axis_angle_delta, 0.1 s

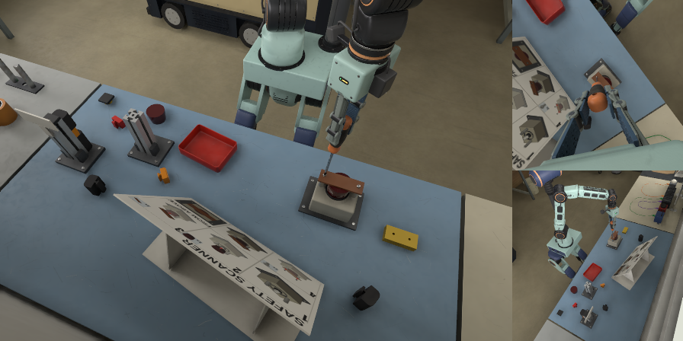R 392 246 1096, 1 1 -100, -90 44 -1, 31. Base. Camera 828 237 1573, -49 -20 -84, -37 93 0

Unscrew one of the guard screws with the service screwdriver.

position: 0.2 -0.3 -0.3; rotation: -0.02 0.01 1.00 27.2; gripper: 0.0
base: 0.0 0.0 0.0
